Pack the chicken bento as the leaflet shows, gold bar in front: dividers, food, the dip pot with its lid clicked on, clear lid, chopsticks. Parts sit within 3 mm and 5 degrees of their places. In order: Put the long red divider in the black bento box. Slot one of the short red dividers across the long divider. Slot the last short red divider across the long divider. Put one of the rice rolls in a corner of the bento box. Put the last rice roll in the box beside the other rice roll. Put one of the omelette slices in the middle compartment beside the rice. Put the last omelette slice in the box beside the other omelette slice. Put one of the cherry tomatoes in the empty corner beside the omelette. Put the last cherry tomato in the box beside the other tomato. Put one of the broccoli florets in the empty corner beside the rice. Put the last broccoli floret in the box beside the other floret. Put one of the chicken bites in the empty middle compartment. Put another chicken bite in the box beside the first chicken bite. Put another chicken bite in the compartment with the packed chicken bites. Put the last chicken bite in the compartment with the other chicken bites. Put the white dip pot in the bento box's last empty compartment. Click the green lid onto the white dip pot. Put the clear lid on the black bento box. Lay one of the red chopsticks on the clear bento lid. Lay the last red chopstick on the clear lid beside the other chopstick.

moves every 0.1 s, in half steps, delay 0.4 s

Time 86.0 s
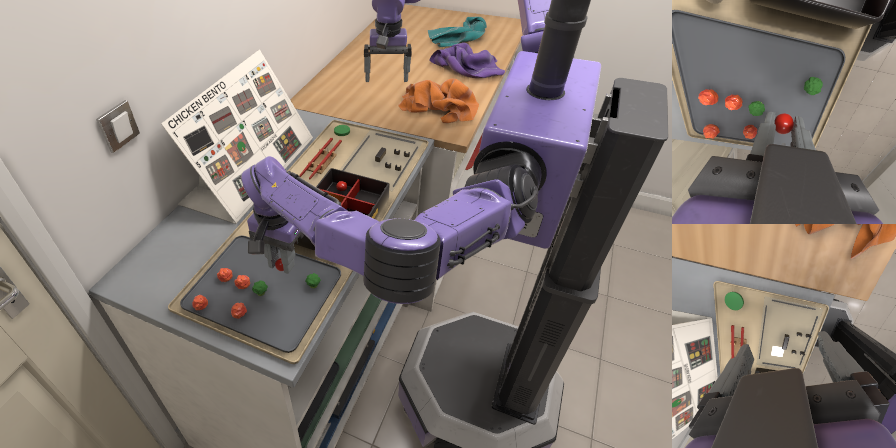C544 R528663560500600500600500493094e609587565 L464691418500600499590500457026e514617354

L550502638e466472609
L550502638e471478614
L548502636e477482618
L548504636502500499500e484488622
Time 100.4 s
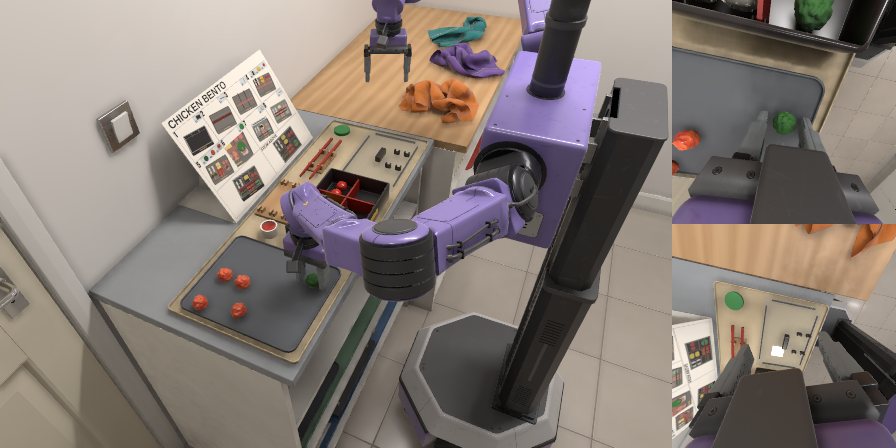C544 R528663560500600500600500493094e609587565 L477709420500600500590500457046e514619353

L500500500500500500497
L500488500
L502464499e514504485
L505436505
L510408517
L521406540
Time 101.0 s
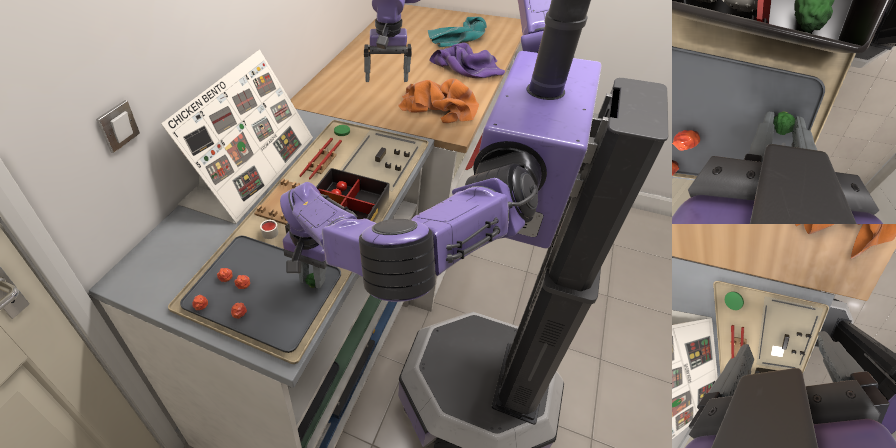C544 R528663560500600500600500493094e609587565 L477709420500600500590500457029e514619353

L536420571
L548450597e472428569
L556478613500502498500
L561500618
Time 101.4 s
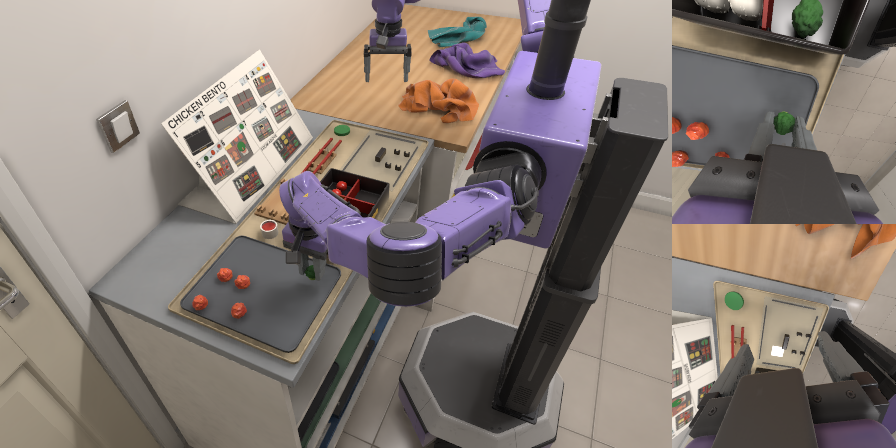C544 R527663560500600500600500493094e609587565 L478701421500600500590500457029e516618351

L562514616
L556522605
L545526583
L531522559e477494560
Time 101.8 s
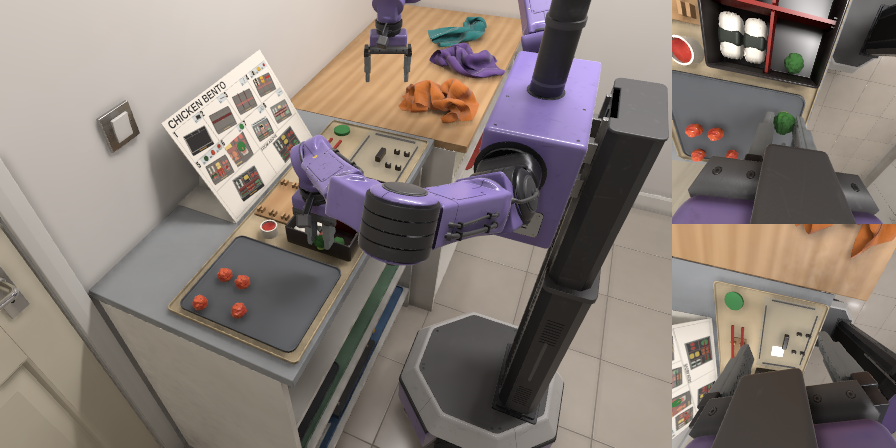C544 R528664560500600500600500493094e609587565 L484691434499600499590500457029e513607361

L516516533
hold
hold
hold
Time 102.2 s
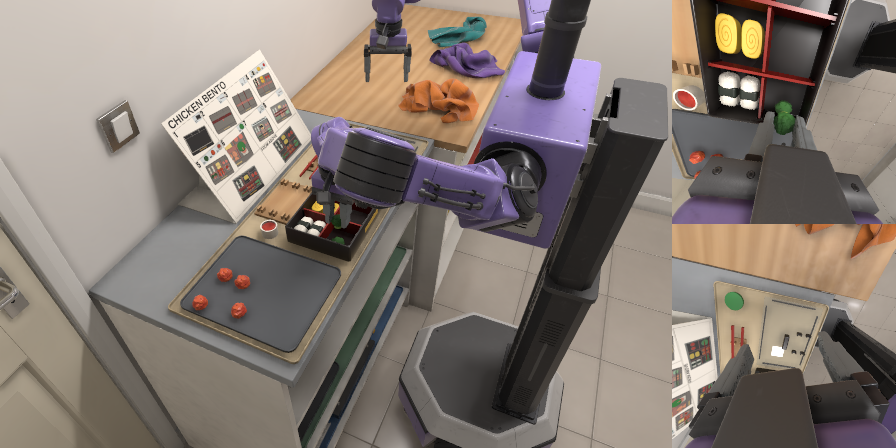C544 R528664560500600500600500493094e609587565 L493693451500600499590500456029e507599378

L502500500502500500500
hold
hold
L500508500
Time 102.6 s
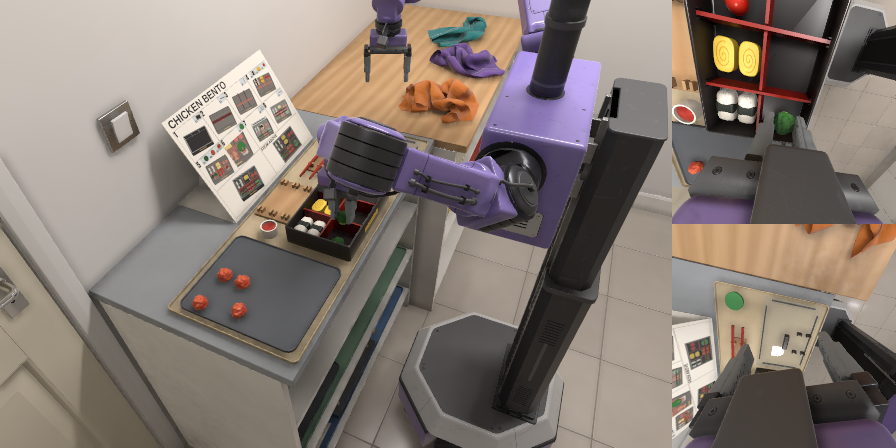C544 R527663560500600500600500493094e609587565 L495695455500600500590500456029e505599382

L500520500
L500536500
L500548500
L500554500
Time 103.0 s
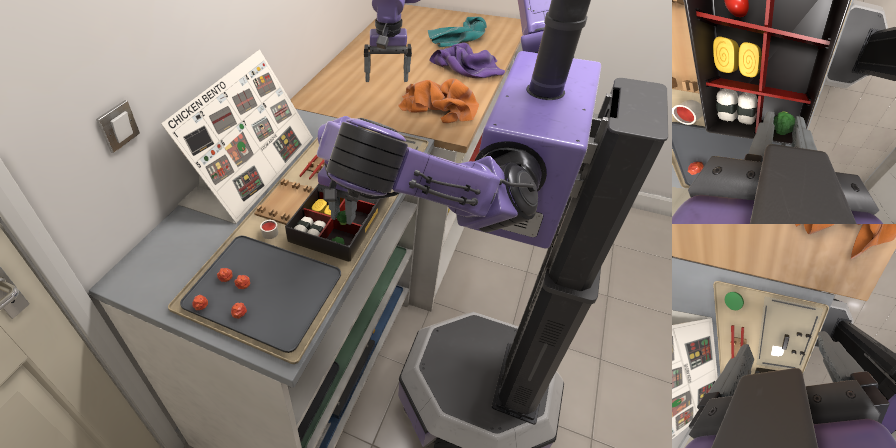C544 R528664560500600500600500493094e609587565 L495695455500600501590500456029e505599382

L500556500
L500546500
L500532500e487518509
L500518500500500500500
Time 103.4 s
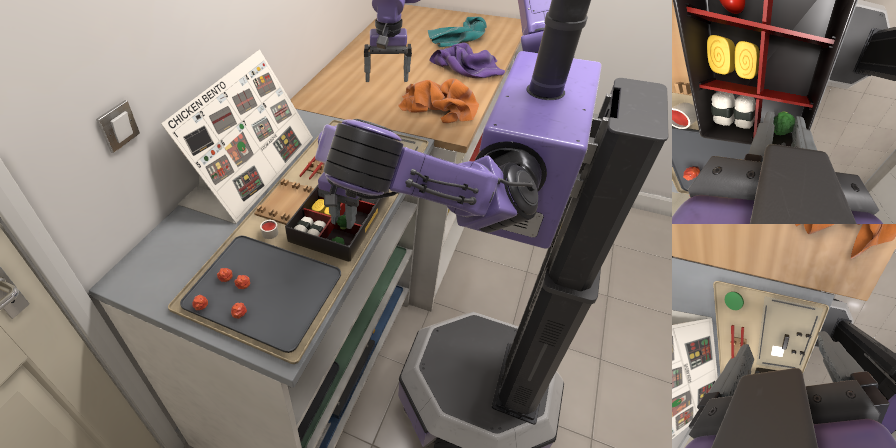C544 R528663560500600500600500493094e609587565 L495700455500600501590500456029e503601384

hold
hold
hold
L500500500500500500515
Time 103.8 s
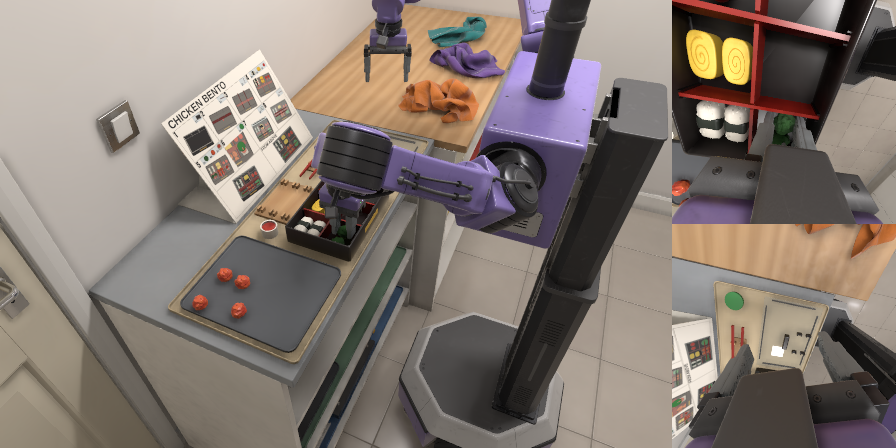C544 R527664560500600500600500493094e609587565 L495708455500600500590500456029e501603387

hold
hold
hold
L500496500
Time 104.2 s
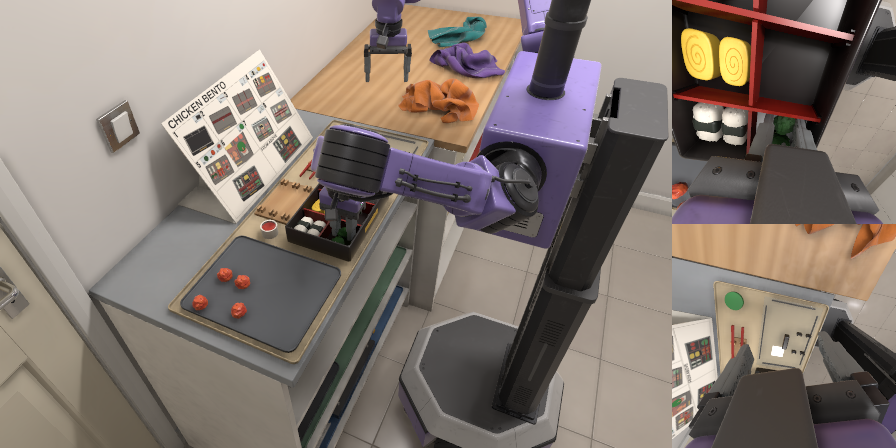C544 R528663560500600500600500493094e609587565 L495709455500600500590500456029e500604387

L500474500
L499446498
L492414492
L481398479e539472444
L454414453e534494428
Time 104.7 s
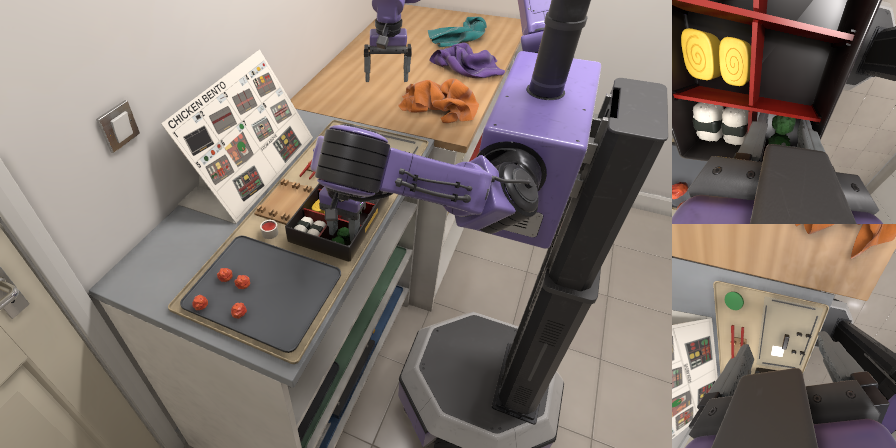C544 R528664560500600500600500493094e609587565 L495709455500600500590500456044e500604387

L427448428e527518418
L405482410498498500500e518538418
L395504401
L392514397
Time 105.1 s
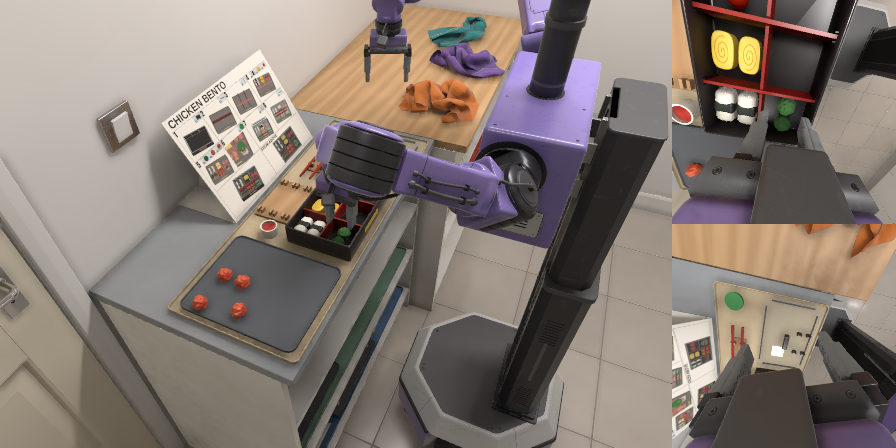C544 R528664560500600500600500493094e609587565 L493695453500600501590500456044e505600382

L392516395
L394516395
L394518395e505544464
L392520397e501542473
